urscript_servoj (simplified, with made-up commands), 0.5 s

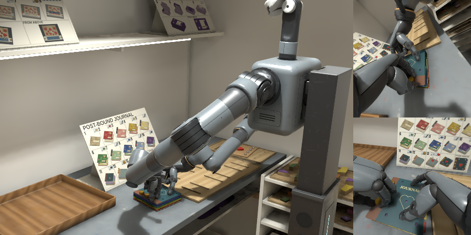R joints 37 12 -88 82 -10 -60 132, 449 181 46, 9 51 -85, 97 -23 -4, 54, tips 20 -1 124, 28 95 125, 6 44 74, -13 41 65. L joints 12 71 -51 87 -60 39 90, 425 270 48, 1 -3 -100, -32 95 -3, 9, tips 15 -35 123, 25 -58 122, 6 -64 123, -13 -40 62. Torso joints 778. Base. Camera -515 1481 806, 55 -79 -27, -82 -58 3
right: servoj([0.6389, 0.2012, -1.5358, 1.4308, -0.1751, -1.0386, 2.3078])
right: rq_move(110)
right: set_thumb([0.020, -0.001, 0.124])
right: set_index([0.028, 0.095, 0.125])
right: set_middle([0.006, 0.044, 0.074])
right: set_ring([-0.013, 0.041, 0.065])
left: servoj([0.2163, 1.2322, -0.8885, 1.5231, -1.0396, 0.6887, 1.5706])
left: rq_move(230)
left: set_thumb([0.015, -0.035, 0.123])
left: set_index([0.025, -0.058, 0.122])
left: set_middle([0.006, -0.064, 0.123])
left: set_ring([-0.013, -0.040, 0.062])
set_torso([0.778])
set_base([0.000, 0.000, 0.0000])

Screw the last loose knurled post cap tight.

right: servoj([0.6379, 0.1925, -1.5423, 1.4081, -0.1778, -1.0342, 2.3101])
right: rq_move(116)
right: set_thumb([0.016, -0.001, 0.124])
right: set_index([0.027, 0.093, 0.125])
right: set_ring([-0.013, 0.041, 0.066])
left: servoj([0.6462, 0.9556, -1.1262, 1.0777, -1.2547, 1.4789, 0.7685])
left: rq_move(255)
left: set_thumb([0.019, -0.057, 0.114])
left: set_index([0.024, -0.052, 0.121])
left: set_middle([0.006, -0.054, 0.120])
left: set_ring([-0.013, -0.041, 0.058])
set_torso([0.777])
set_base([0.000, 0.000, -0.0008])
